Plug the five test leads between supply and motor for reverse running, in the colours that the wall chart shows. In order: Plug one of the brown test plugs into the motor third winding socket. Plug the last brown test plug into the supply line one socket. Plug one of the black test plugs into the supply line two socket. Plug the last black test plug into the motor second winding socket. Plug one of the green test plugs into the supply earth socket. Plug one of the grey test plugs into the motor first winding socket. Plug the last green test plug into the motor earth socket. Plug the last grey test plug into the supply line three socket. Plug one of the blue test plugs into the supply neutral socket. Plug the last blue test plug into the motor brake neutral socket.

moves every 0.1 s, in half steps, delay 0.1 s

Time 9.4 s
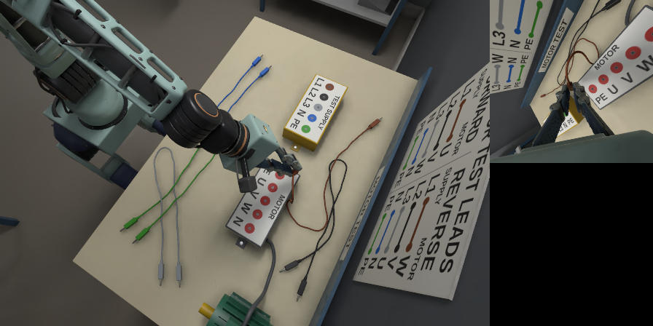C569 R517639296561579497429553453010e411537338

R418484429438468510500
R436498442445472512500
R451510456452476513500
R474522475466482510500
R488528487477488507500
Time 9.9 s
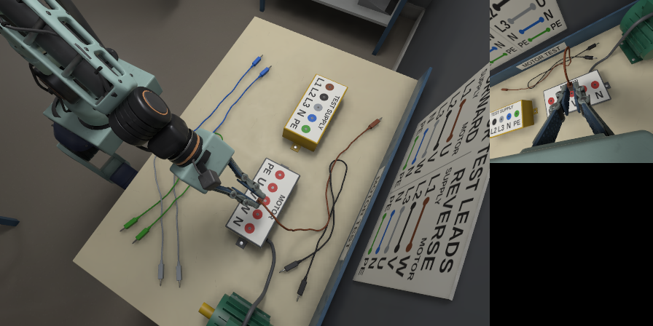C569 R497636279558577472445511417010e400534345

R496524495
R499516498496500501500
R500508500
R501504502
hold
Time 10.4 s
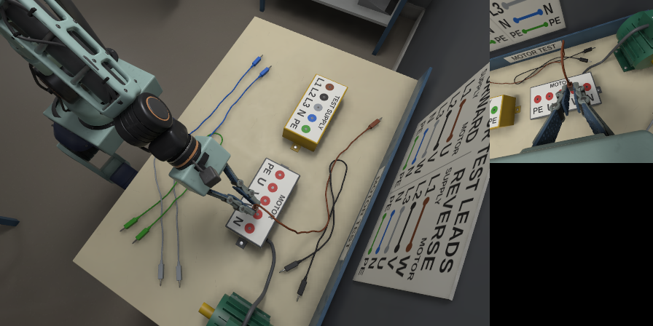C569 R496641277557575467450500414010e401535343

hold
R502504499
R503508497
R505512494
R505514494
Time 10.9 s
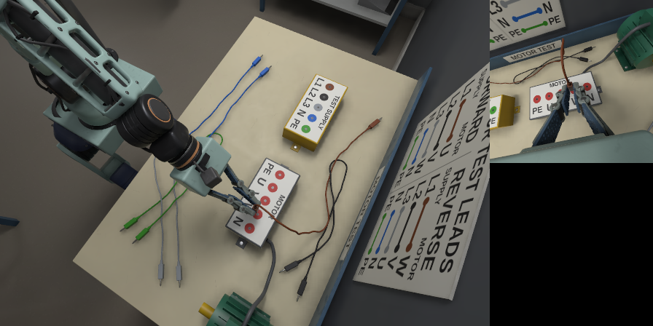C569 R496642277557575467450500414010e402535342

R503514497
R501512498
R502512499
R502514499
R500520500
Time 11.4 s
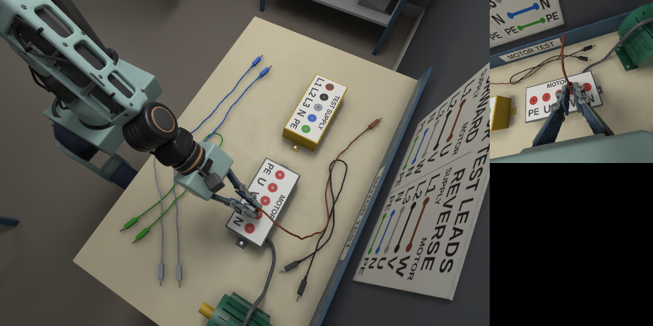C569 R497646276557575467450500414010e403536339

R500528500
R500538500501498502500
R499536498502498501500e482516434
R499538498e486516439
Re495512462
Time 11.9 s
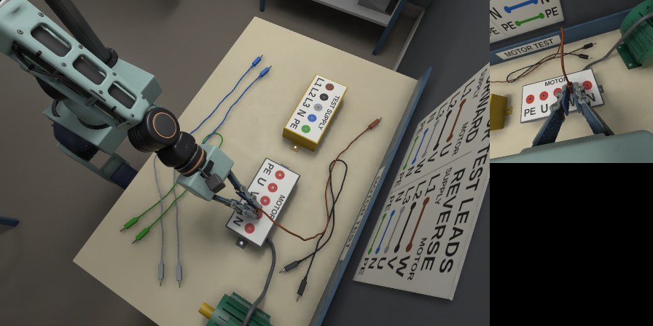C569 R497650276558574466450499413011e400537329

R498524501
R500514500e521498521
R500506500e531494539
R500498500e526494544
R498494501e515496529
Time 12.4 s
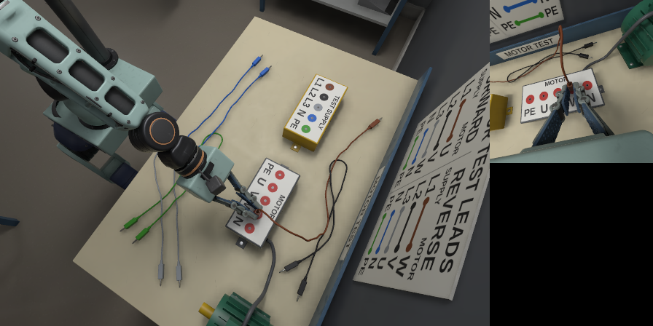C569 R497650276557575467450500413010e402537332

Re503496511
hold
hold
hold
hold
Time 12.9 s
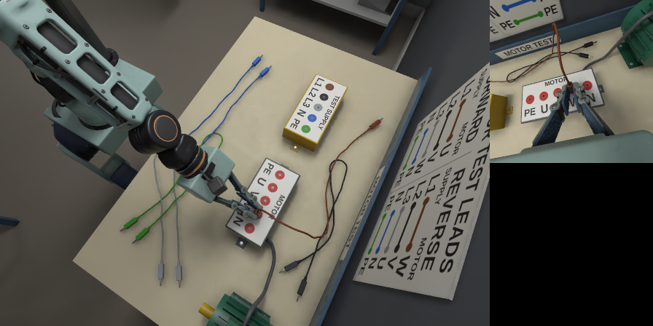C569 R497650276556576468450500413010e404536335

hold
hold
hold
hold
hold
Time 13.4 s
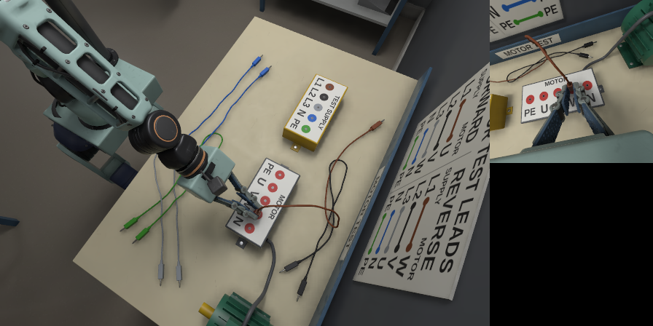C569 R497650276556576468450500413010e404536335

R498500501
R498506501e489504476
R498518501e483508457
R498526501e482512447
R498534501e489516449
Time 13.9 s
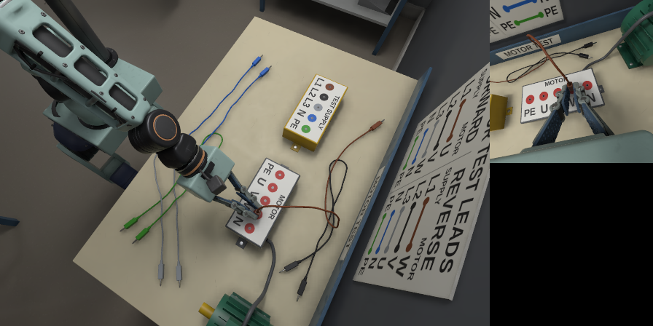C569 R497650276557575467450500413010e402537331

R498538501503500503500
hold
R500534500
R498524501
R498512501
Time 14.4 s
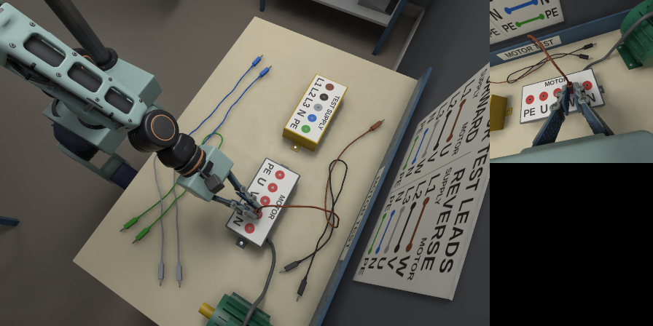C569 R497650276558574466450500413010e399538326

R498504501e529494539
R498498501e526494538
R498496501e513496523
R498496501e503498510
Re499498504
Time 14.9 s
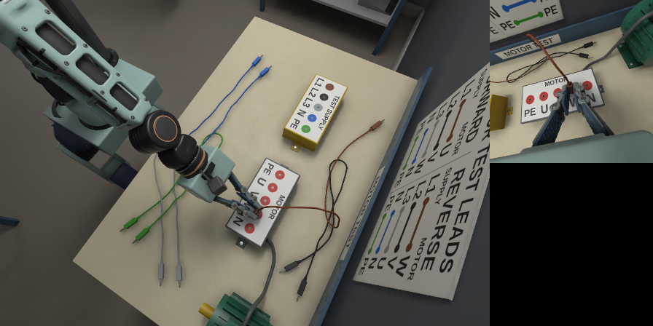C569 R497650276557576467450500413010e403537334

hold
hold
R498498501
R498500501499500498513
hold
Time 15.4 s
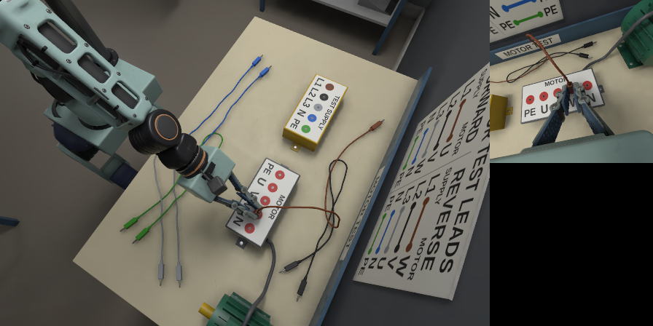C569 R497650276557576467450500413011e404537334

hold
hold
R498500501
R493492504
R488480508e498492542
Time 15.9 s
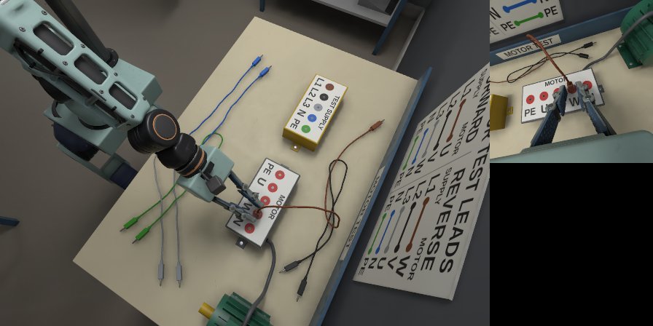C569 R497649276557575467450500414024e402537333

R479464513
R474450518
R472440519506504500500
R484438524512508498503
R506450525521514494500
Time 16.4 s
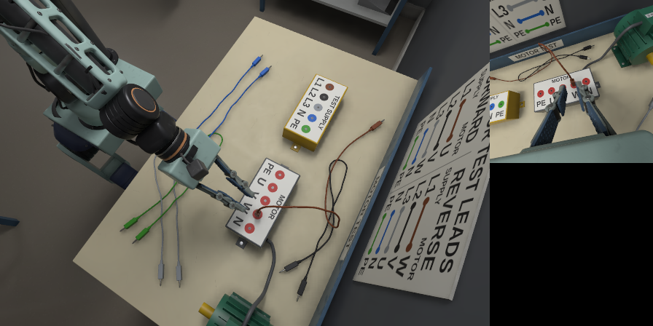C569 R491637281557576468448503414024e396534347

R535466531532520488506
R565490541543526485500
R585508554554532484503
R595518557556536485500
R599520558557536487504
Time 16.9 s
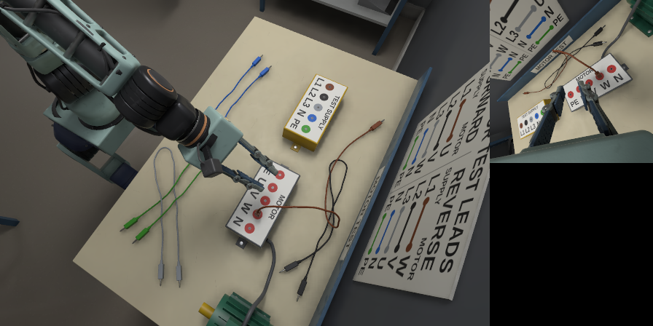C569 R508633294561578485431543442033e401535344

R599522558558536491500
R599522558558536493504
R599520558559536495500e574526467
R601522559560536497503
R603522559560538499500
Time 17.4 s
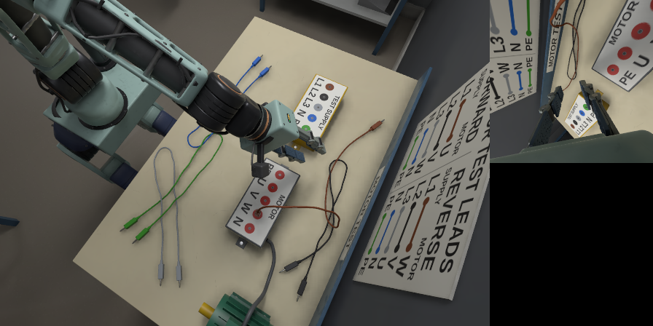C569 R532638308563578505423563492043e416539335

R598522556559536503500
R599520558560536505500
R599522558559534509500
R601522557560534511500
R598524554558534512500
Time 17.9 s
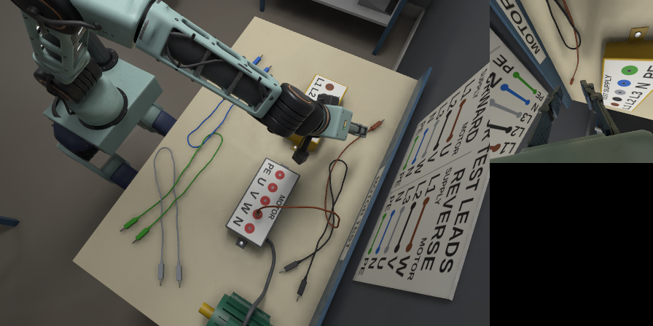C569 R559644324562574527426545550045e438552330

R586526549555532515500
R573532543551528516500
R550534529539520513500
R532532515530514508500
R514526506518510503500
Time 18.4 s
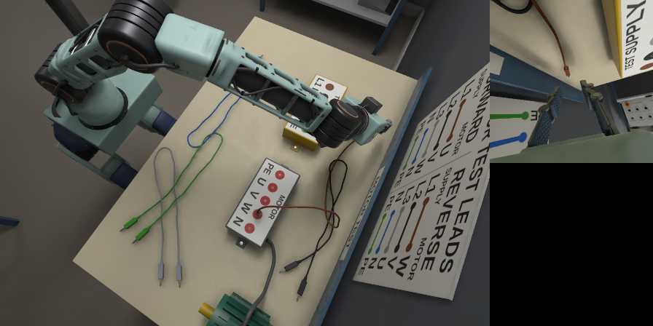C569 R579653335560567543438505578045e457571328

R506520500
R500510500502502499500
hold
hold
hold
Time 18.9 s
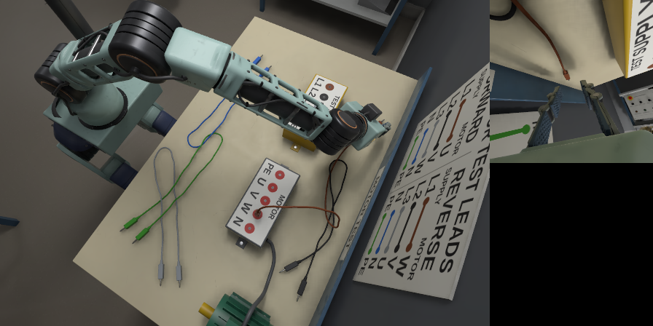C569 R580656336561565545441500581045e460575326

R502508499500500500483
R503516497
R508526498498500501500
R508532498
R509534502
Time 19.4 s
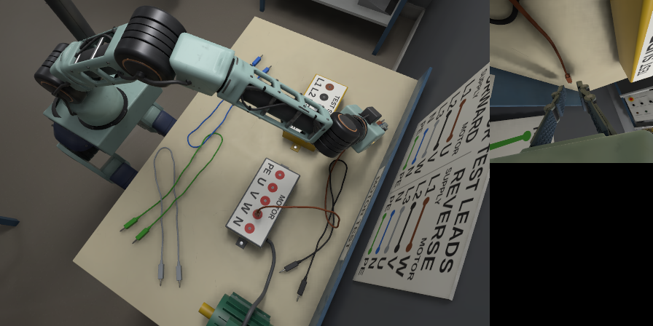C569 R581660335561566544441500581028e461577326

R509526503
R508518506
R506510505
R502506501
hold
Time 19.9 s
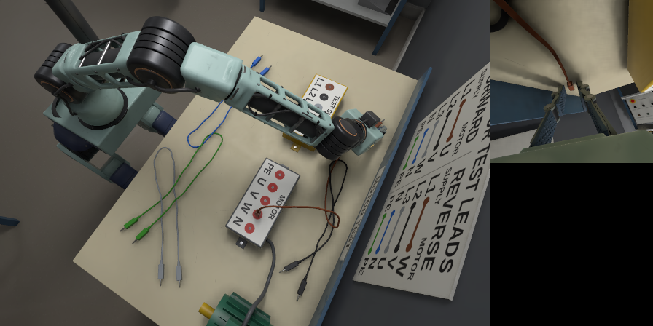C569 R583665336561566544441500581028e463581325

R500504500500500500472
hold
hold
hold
hold
hold
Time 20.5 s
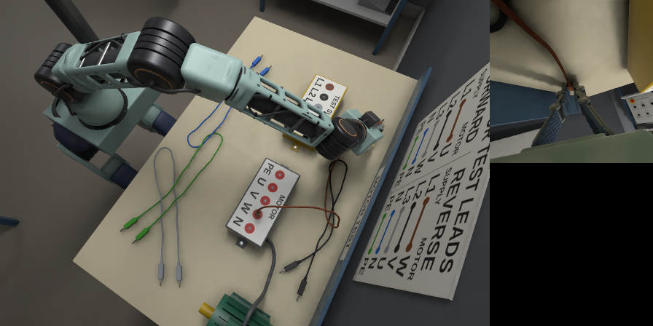C569 R583666336561565545441500581011e463581325

hold
hold
R500494500
R500482500
R499466504498498501500
R495454506494496500500
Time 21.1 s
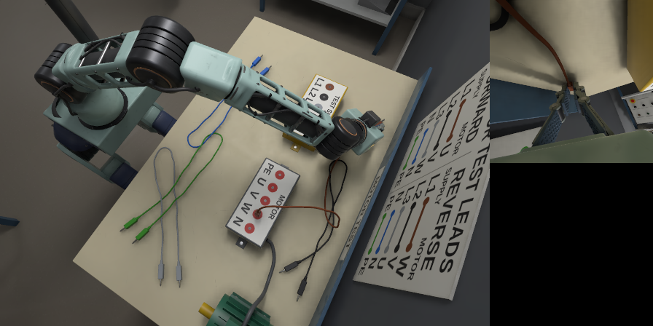C569 R583664336561566544441500581010e463581325

R489450512484488501500
R479454519473480502500
R473462527461472501500
R466470531450464500500
R460476535446458500500
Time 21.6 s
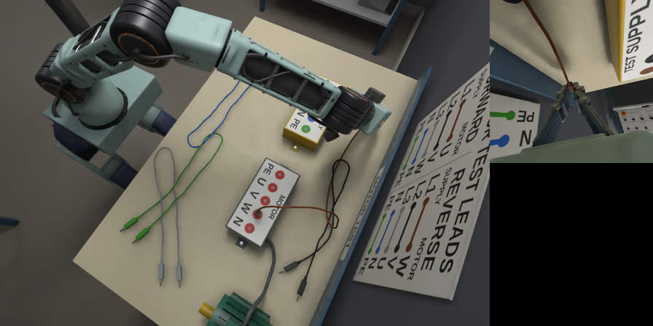C569 R578652340555574539430515570010e460571334

R460476535446454500500
R461476537448452499500
R461476537448452499500
R460476535447452497500
R461476537447450497500
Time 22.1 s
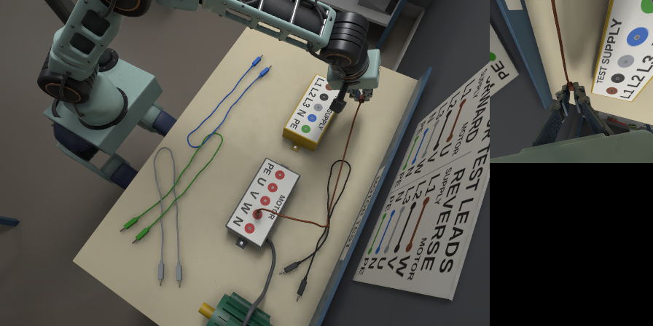C569 R568646350544588518411540520010e453560349

R461476537449450497500
R460476535449452499500
R460474535447452497500
R462476534447452497500
R464478534447454497500
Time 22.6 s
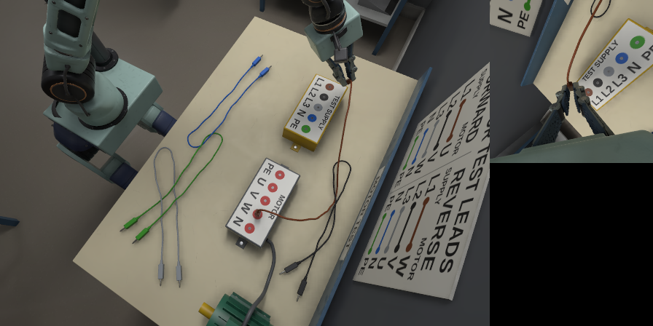C569 R557639359544590494418538457010e442551363

R466482531444458496500
R473494527448462495500
R481508520453468497500
R490522509464476498500
R495528504477486499500
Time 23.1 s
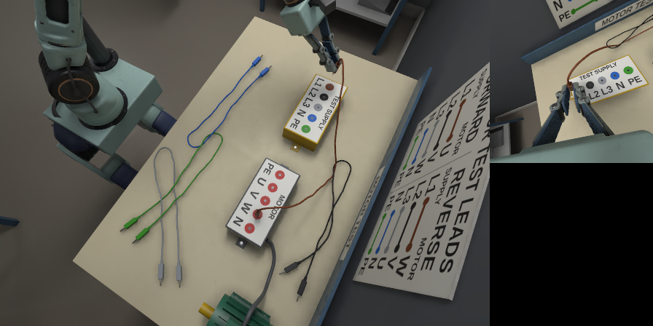C569 R549636367554579471444508418010e431547375

R498524501489494499500
R500516500
R500508500
hold
hold
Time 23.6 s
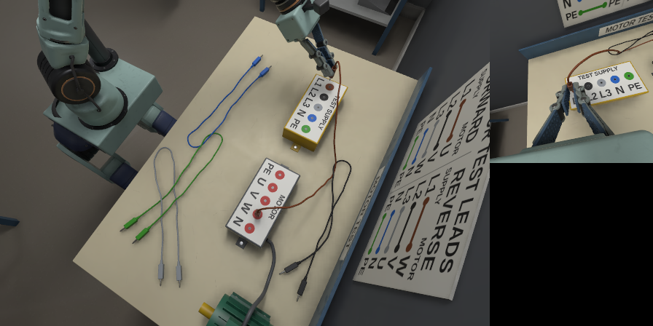C569 R548641367557575467450500414010e431548380

R500500500
hold
R501504498
R501506498
R503510495
R502512493
R503514491
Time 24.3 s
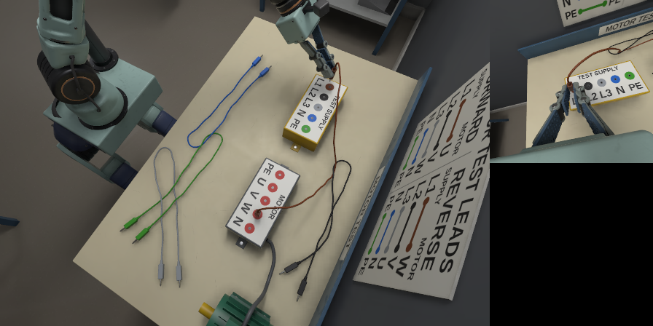C569 R548643367557575467449500414010e432549380

R502512491
R500512494
R501510498
R502512499
R500516500
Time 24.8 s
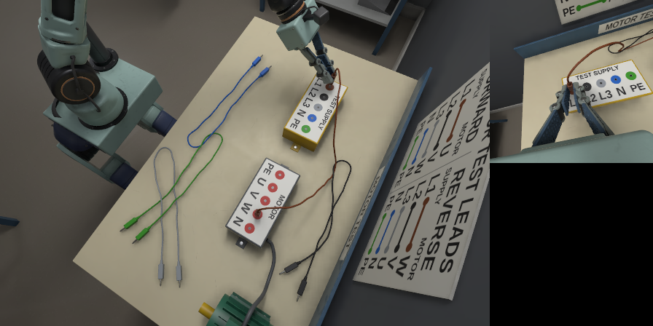C569 R549646365557575467450500414010e433550380

R498522501
R498526501
R500530500
R500534500
R500532500
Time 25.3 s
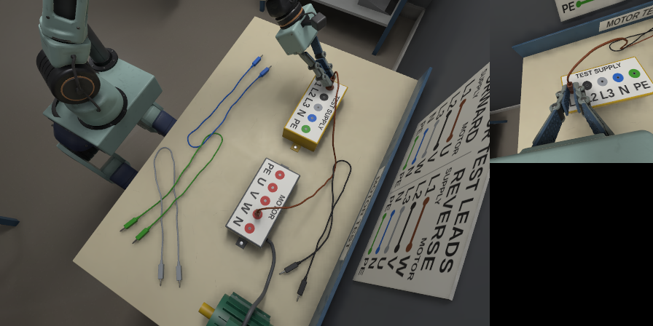C569 R549650365558574467450500414010e434551383

hold
R500520500
R500510500
R500502500
R498496501
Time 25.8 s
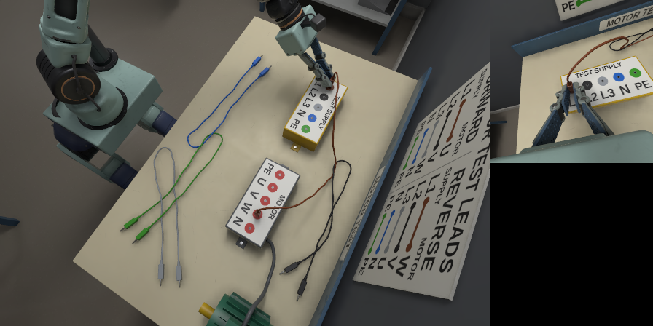C569 R549650365558574466449500414010e434552383

R498494501
R498494501
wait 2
R498496501
R498500501500500500513
hold
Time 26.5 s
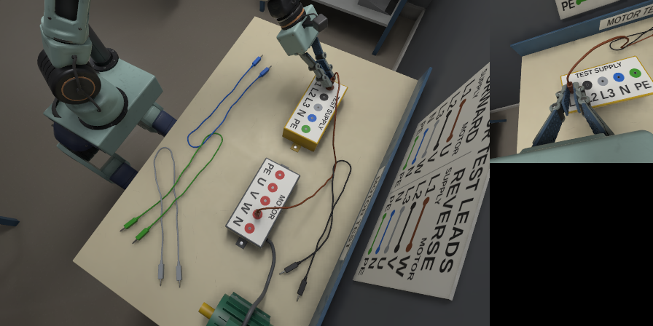C569 R549650365557575467450500414010e434551382

hold
hold
R498498501
R493490504
R488478508
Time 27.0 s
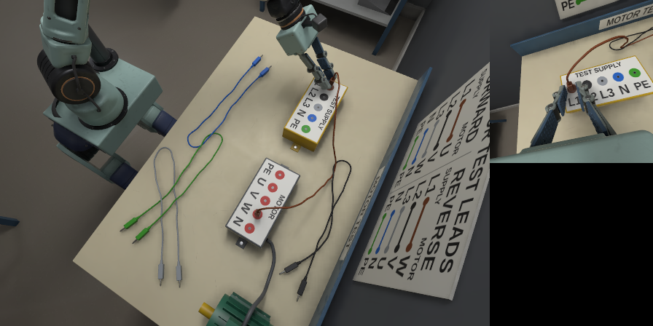C569 R549650365557575467450500414024e434551382

R479462513
R471450515498498501500
R468440512495498504500
R471438502492496507503
R479446477483492513500
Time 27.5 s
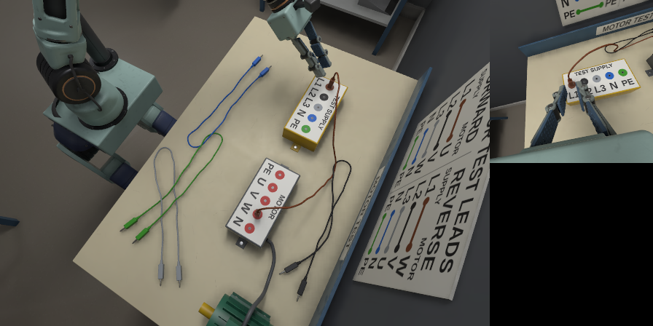C569 R543639368557575466451498413024e426545379

R482462447473490521505
R484484419464486527500
R486498400459482531505
R486504383459480537500
R485506381463480543504
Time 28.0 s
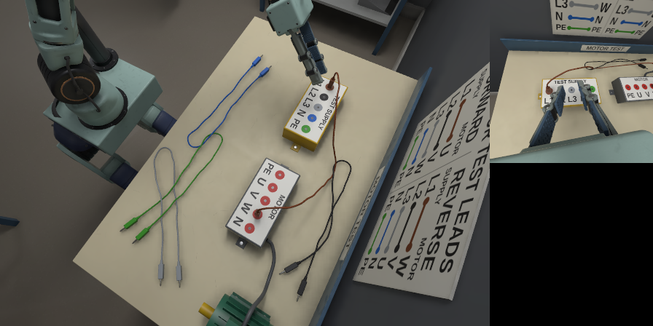C569 R537630352546575452465466413036e425543374

R484506377465478544500
R484504379468478545505
R483504382471478549500
R484504379473478550504
R485506381480478550500
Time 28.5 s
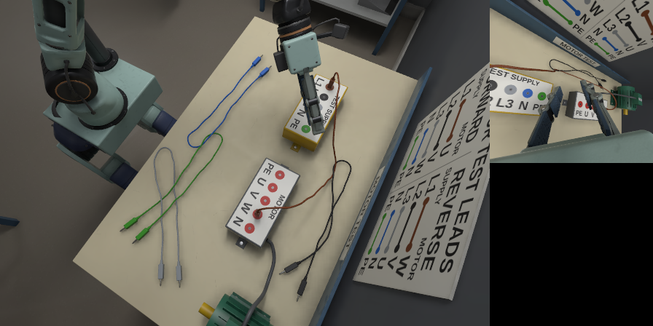C569 R533631319526573436505433426045e434547367

R485504381483478553500
R485504381485478555500
R485506381489478553500
R484508384493478554500
R485514388498478557500
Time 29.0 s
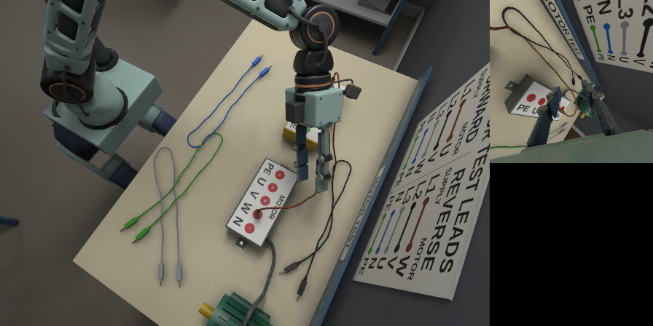C569 R529633286504570429553438442049e446554356

R487528395502480556500
R487544402504480555500
R488562420507482552500
R491570442510484547500
R494568460510486539500
